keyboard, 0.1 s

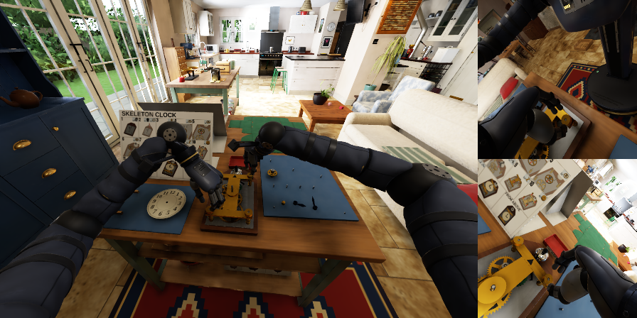R 46 396 471, 0 100 0, -26 0 97, 29, tips 15 25 124, 23 68 125, 6 69 125, -10 40 67, -22 39 59. L -94 397 310, 0 100 0, -87 0 50, 29, tips 15 -25 124, 24 -69 126, 7 -68 125, -10 -41 66, -22 -39 60. Base. Camera 510, 0 60 80, 100 0 0

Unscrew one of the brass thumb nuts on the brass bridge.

R> f4 L> f4
